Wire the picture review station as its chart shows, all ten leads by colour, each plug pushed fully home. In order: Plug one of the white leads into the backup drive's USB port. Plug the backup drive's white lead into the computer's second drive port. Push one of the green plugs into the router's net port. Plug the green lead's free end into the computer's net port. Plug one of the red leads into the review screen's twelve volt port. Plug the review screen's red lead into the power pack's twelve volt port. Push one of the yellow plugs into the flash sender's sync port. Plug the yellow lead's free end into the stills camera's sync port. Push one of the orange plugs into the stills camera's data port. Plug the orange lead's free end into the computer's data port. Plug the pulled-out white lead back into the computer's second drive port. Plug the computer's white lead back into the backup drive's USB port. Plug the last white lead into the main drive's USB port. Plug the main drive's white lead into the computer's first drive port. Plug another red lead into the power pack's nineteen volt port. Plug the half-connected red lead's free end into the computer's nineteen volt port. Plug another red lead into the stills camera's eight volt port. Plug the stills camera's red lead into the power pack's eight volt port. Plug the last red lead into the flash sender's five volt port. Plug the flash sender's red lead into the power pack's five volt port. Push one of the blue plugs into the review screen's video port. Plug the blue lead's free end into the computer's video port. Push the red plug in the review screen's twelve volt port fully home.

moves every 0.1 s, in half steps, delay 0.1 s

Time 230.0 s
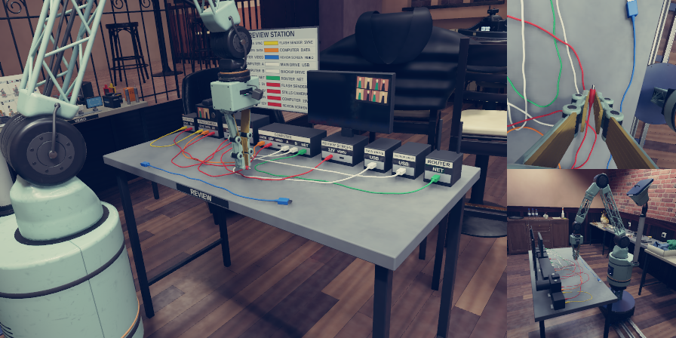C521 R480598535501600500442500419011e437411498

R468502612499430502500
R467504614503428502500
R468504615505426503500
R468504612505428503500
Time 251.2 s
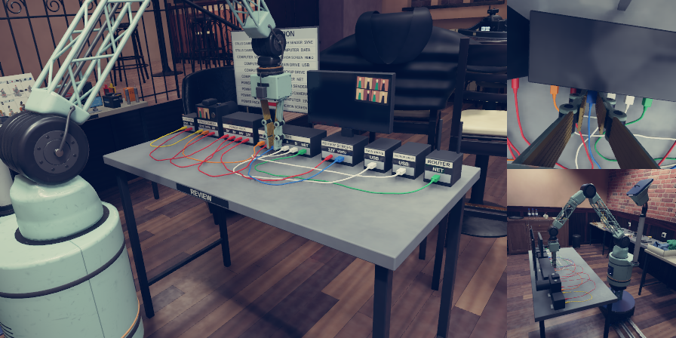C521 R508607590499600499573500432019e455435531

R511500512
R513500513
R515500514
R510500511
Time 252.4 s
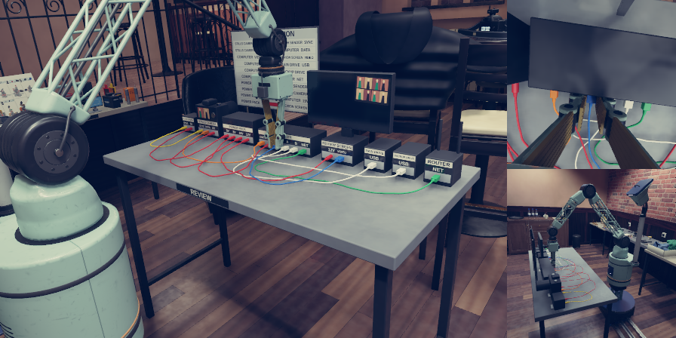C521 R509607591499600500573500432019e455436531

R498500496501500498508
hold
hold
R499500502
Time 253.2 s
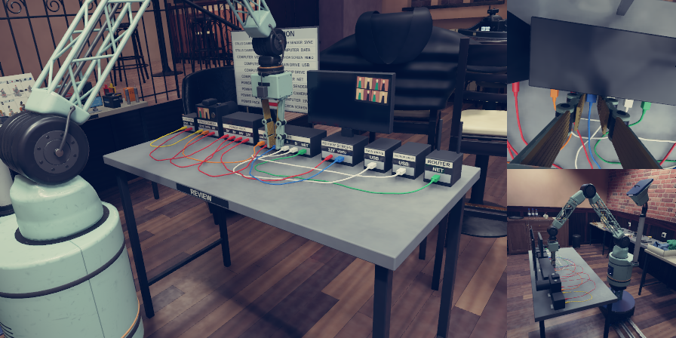C521 R509605590500600500573500432027e454434530

R494462461
R503466431499500502492
R521482407
R545496398
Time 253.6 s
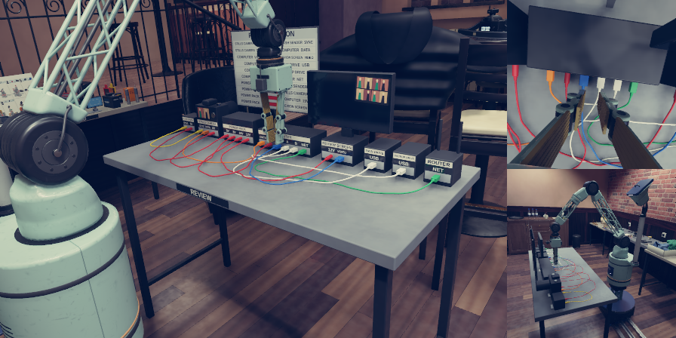C521 R510598577500600501573500432024e453427520

R567496405
R584496415
R590498420
R591498434
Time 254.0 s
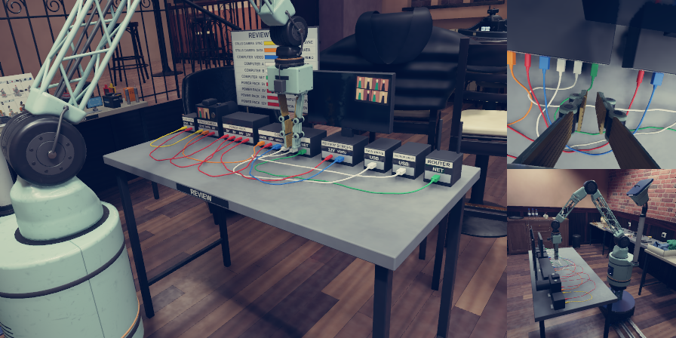C521 R526598557499600501573502432019e462427508

R589498456
R582500478
R570500494
R550502503
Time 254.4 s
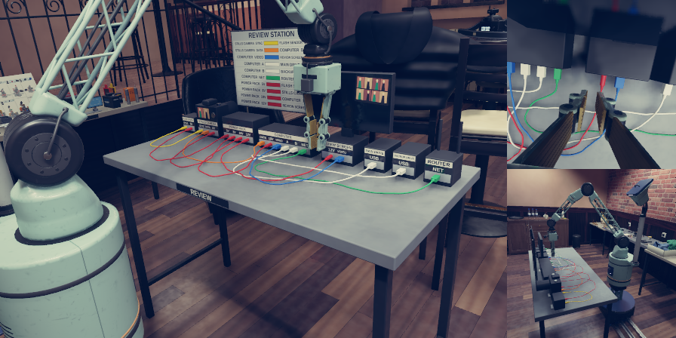C521 R544597551498600501573502432019e472432505

R532502506
R517500503
R508500503
hold
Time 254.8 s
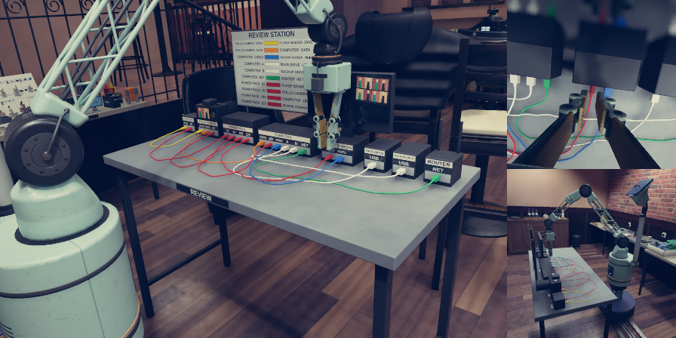C521 R548597552499600500573501432019e474434506

hold
hold
R502512504
R506524506501500498500
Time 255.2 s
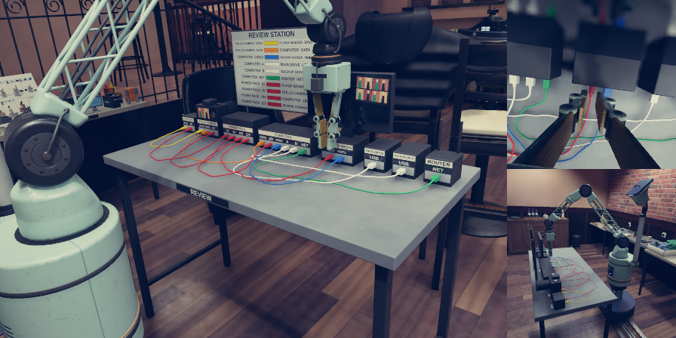C521 R548598552499600500573500432019e474434506

R506534506
R504534505
R502532504
R500522500
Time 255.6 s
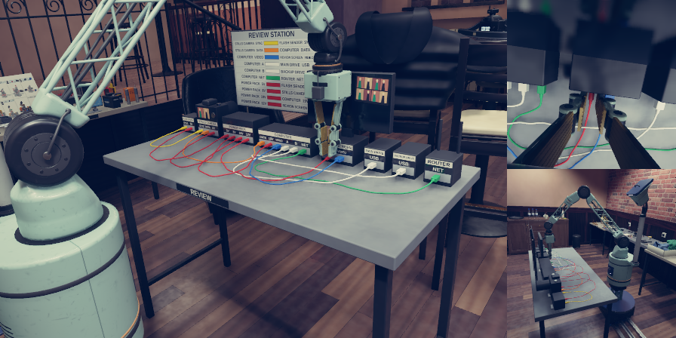C521 R549606553500600500573500432019e478438509

R500508500
hold
hold
R500500500500500500481
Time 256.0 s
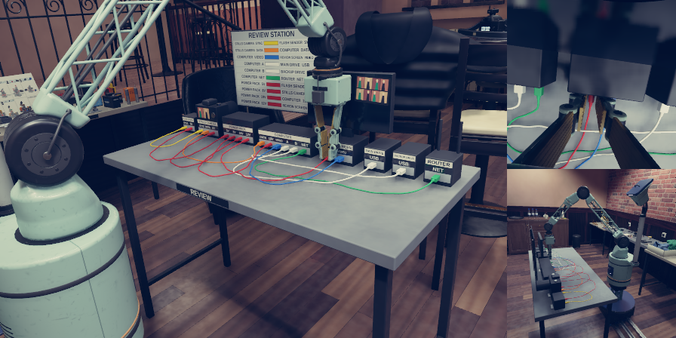C521 R549607553500600500573500432019e478439509

hold
hold
hold
hold
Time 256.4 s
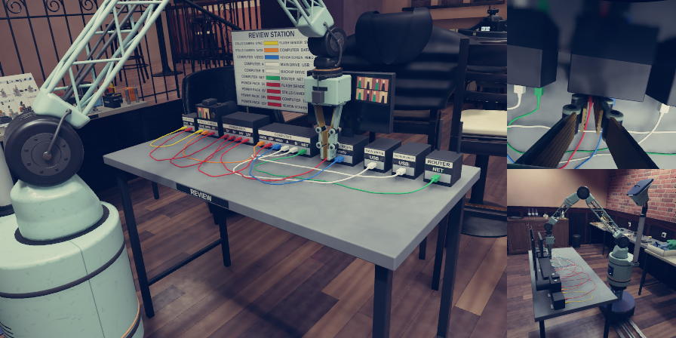C521 R549607553500600500573500432011e478439509

hold
R503500502
R504500505
R507500507
R511500509
hold
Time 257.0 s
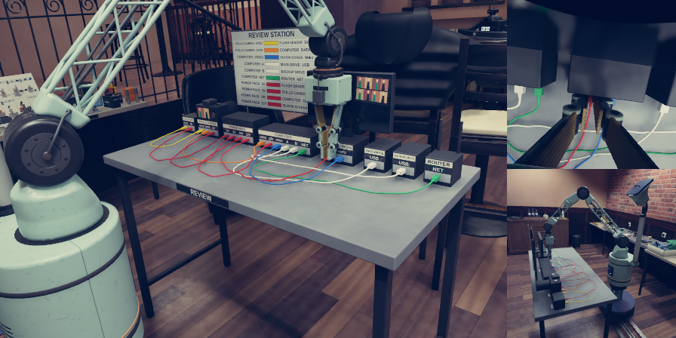C521 R549607553499600499573500432011e479440510

hold
R505500503
R499500497
hold
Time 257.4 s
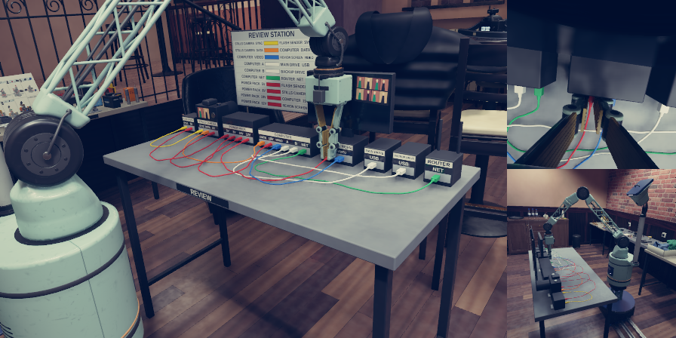C521 R549607553499600500573500432011e478439509

hold
hold
R498500499498500499515
R498500499499500497508
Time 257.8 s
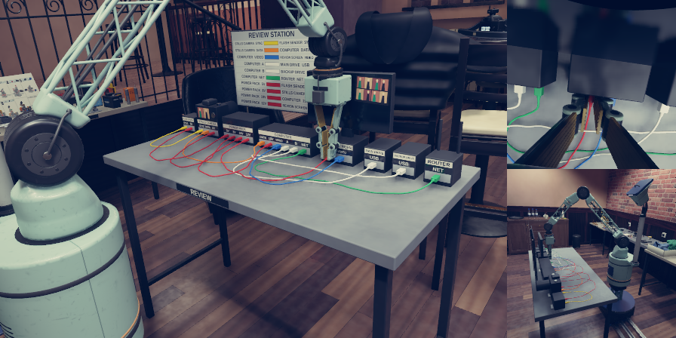C521 R549607553500600500573500432011e478439509

hold
hold
hold
hold
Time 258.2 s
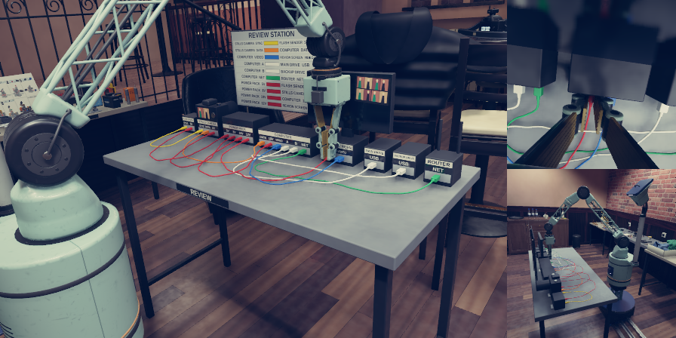C521 R549607553501600500573499432011e478439509

hold
hold
R500494500
R499482497
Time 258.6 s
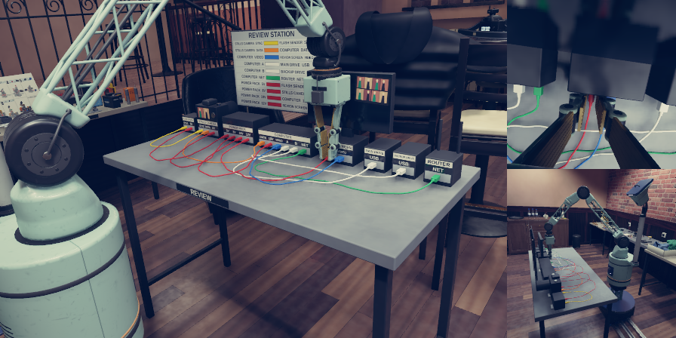C521 R549607553501600500573499432019e477438509

R495468485
R488460462
R480462433502500501540
R473466408501500503540
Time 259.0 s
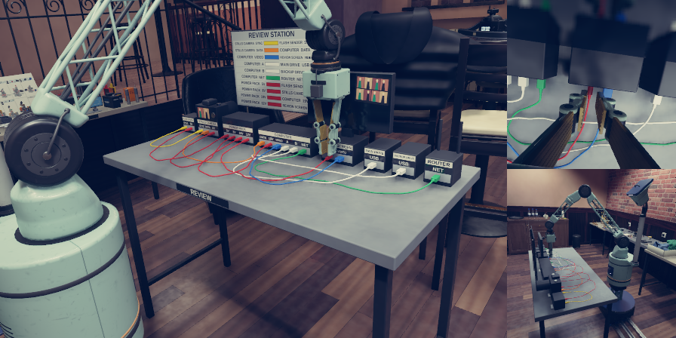C521 R547600547501600500573499432019e473432502

R468466393499500502540
R465460393499500502540
R464452395497500501540
R466450396496500502540
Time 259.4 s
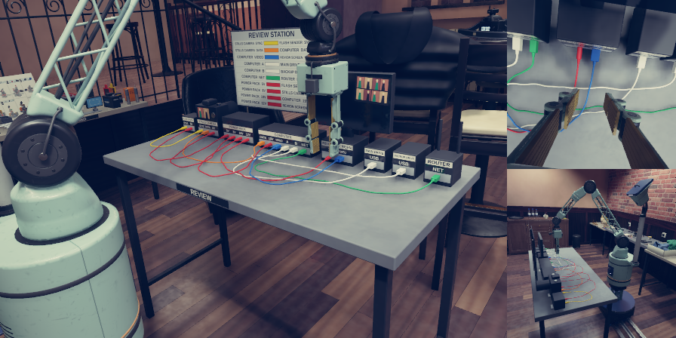C521 R540591525502600502573500432068e463420487

R466452403495500504540
R471460414495500504540
R476466429495500504540
R481472441496500502540
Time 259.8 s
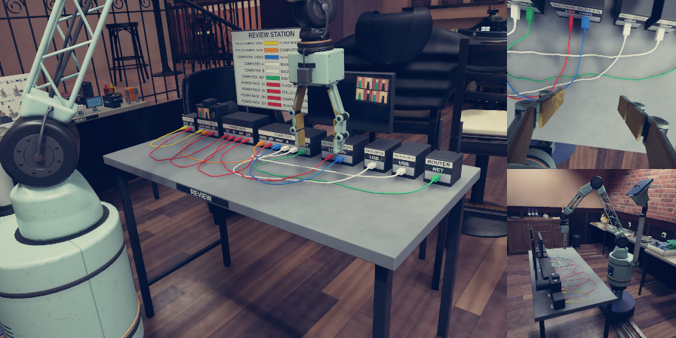C521 R534582505501600502573500432125e454412475

R486480458496500502540
R491488473496500502530
R497496486
R499498494
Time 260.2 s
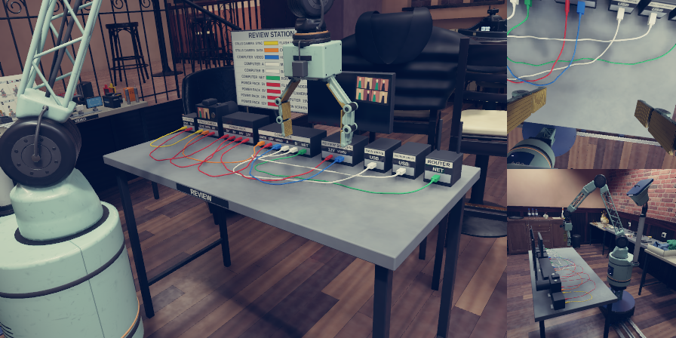C521 R531578497501600501573500432176e450410471

hold
hold
hold
hold
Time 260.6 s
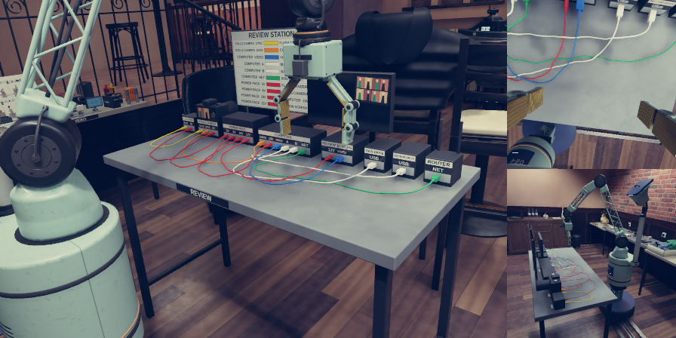C521 R531578496500600500573500432176e450410471

hold
hold
hold
hold
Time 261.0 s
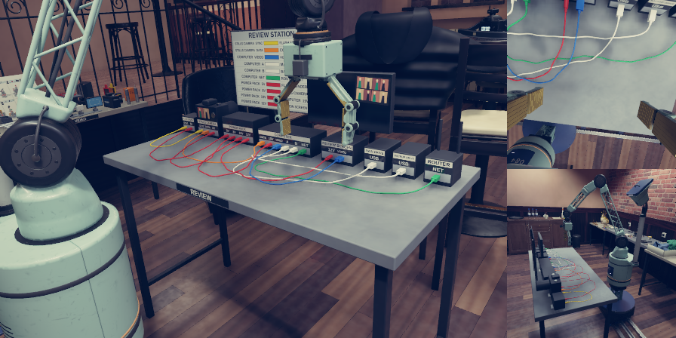C521 R531578496500600500573500432176e450410471

hold
hold
hold
hold
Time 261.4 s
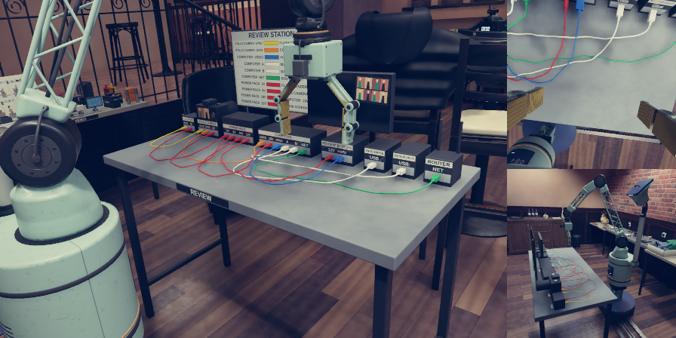C521 R531578496500600500573500432176e450410471

done
